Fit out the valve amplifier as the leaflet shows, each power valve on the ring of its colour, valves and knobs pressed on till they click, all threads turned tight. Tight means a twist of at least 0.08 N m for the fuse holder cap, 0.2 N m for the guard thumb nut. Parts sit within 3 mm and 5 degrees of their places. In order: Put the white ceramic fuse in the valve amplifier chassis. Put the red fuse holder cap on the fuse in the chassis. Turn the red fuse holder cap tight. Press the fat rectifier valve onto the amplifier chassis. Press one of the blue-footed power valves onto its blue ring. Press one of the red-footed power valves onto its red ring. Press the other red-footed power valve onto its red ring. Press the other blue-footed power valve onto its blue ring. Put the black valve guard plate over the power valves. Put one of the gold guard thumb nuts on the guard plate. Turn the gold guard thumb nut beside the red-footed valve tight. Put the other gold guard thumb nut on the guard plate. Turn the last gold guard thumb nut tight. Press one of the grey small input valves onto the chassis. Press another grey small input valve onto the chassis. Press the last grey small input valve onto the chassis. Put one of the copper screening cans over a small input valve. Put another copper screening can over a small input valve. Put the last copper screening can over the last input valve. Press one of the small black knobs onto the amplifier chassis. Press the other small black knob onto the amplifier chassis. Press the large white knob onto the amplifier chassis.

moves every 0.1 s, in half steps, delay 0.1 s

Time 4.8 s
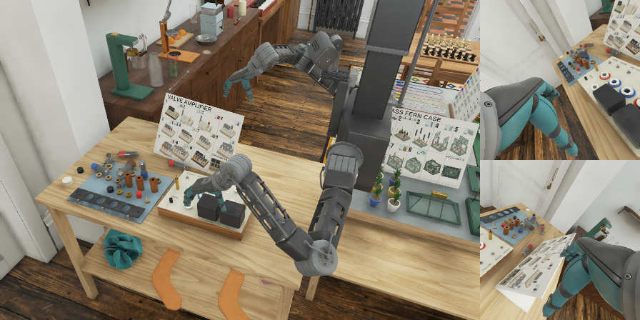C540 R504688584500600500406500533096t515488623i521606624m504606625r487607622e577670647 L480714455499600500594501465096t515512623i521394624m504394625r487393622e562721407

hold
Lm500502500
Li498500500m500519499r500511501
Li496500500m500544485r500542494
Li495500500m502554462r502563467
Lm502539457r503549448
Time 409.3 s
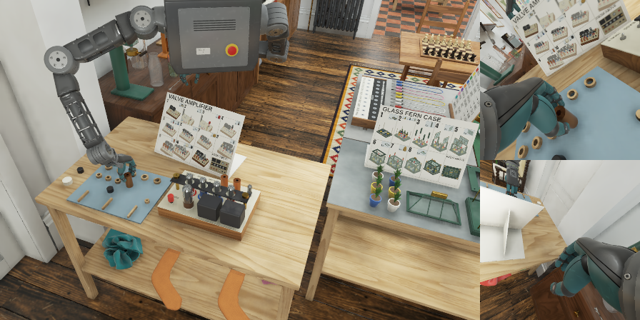C540 R442720677500600500406501465034t515522625i524572626m507571626r490540566e550670667 L386763539499600499465499406033t515477624i524429625m506429625r490460566e344641556

Lt500496500i500504500m500504500
Lt500499500i500504500m500504501
Lt500498499i500501500m500500501
Lt501486496i499505498m500504498r500500498
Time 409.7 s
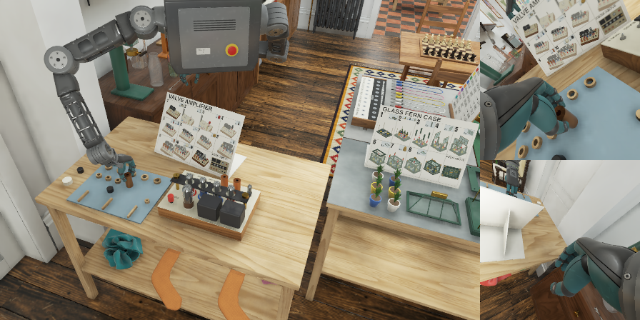C540 R442720677500600500406501465034t515522625i524572626m507571626r490540566e550670667 L386763539499600499465499406027t515475625i524433625m507433625r490460566e344641556

Lt502476493i498510497m499509496r500500497
Lt503472491i498513496m499513495r500500497
Lt503474491i498514496m499512495r500500497
Lt503474491i498515496m500513495r500500497
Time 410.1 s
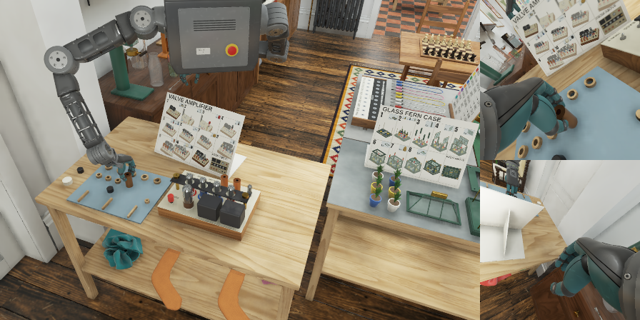C540 R442720677500600500406501465034t515522625i524572626m507571626r490540566e550670667 L386763539499600499465499406024t515472624i524433625m506433625r490460563e344641556

Lt502480494i499512497m500510496r500500497
Lt501482495i499511497m500508497r500500497
Lr500499497
L500494500r500499497
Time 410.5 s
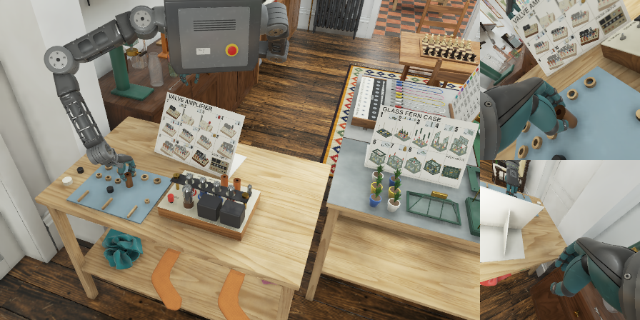C540 R442720677500600500406501465034t515522625i524572626m507571626r490540566e550670667 L386763539499600499465499406024t515472624i524433625m506434625r490459559e344641556

L500486500
L500470500
L500452500t502481494r499499499
L500426500
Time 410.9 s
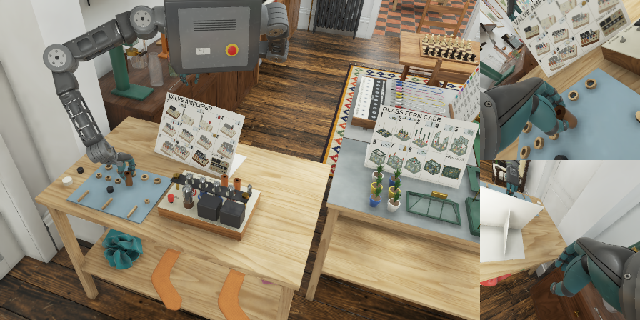C540 R442720677500600500406501465034t515522625i524572626m507571626r490540566e550670667 L386759539499600499465499406024t515472624i524433625m506434625r490458557e342639557

L500406500
L504396500t502480494m500509497r500499500
L513394499501500497500t503477493i498512497m500510496
L535408496501502497500t503474491i498514496m500512495
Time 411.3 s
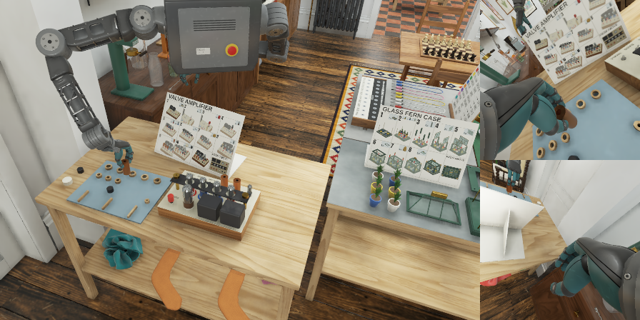C540 R442720677500600500406500465034t515522625i524572626m507571626r490540566e550670667 L386741539499600499465498406024t515472624i524433625m506434625r489457556e337627563

L556430492t503473490
L587458486502504499500
L608480483502506499500t503475491
L622494479502508499500t502482495i498511497m499509497
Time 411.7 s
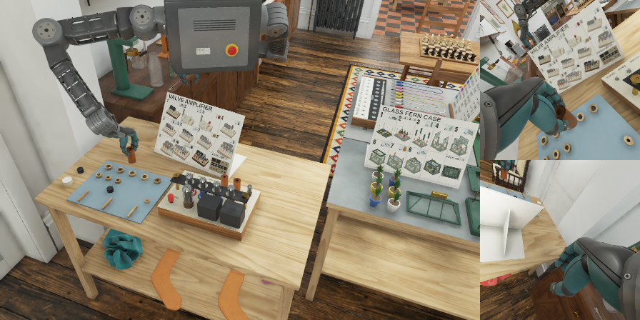C540 R442720677500600500406500465034t515522625i524572626m507571626r490540566e550670667 L398726537499600499464499407023t515472624i524433625m507433625r489457556e336623565

L625500480502508499500
L627500479500506500500
L627500479499506498500i499510497m500508497
L628500480499508498500
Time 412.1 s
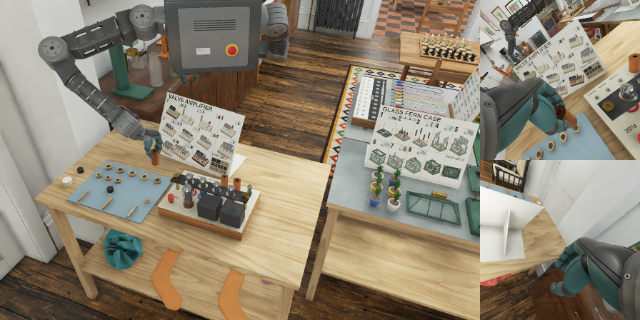C540 R442720677500600500406501465034t515522625i524572626m507571626r490540566e550670667 L423725533499600500459500409024t515472624i523433625m506434625r489457556e344635552

L627502479499508498500t502480494i499511497m500509497
L627502479499506498500t502477492i499512497m499510496
L628500480499506498500t502480493i499511497m499509496
L628500480500508500500t502477492i498512496m500510496e590554447
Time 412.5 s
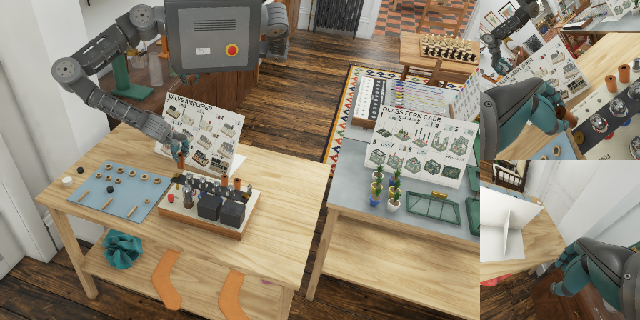C540 R442720677500600500406501465034t515522625i524572626m507571626r490540566e550670667 L450726528500600500454500411024t515472624i524433625m506434625r489457556e358648538

L628500480500508500500t502475491i498514496m500511495
L625500480499508498500t502473490m500512495
L625500480499506498500
L625500480499506498500
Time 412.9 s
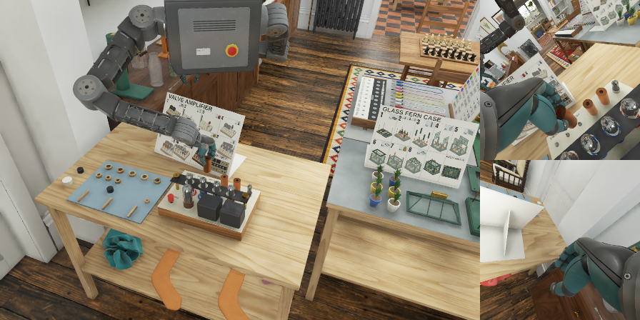C540 R442720677500600500406501465034t515522625i524572626m507571626r490540566e550670667 L477726524500600500450500414023t515472624i524433625m506434625r489457556e378658527

L628500480499508498500
L619506481499508498500
L608512483499506498500
L585522487499504498500
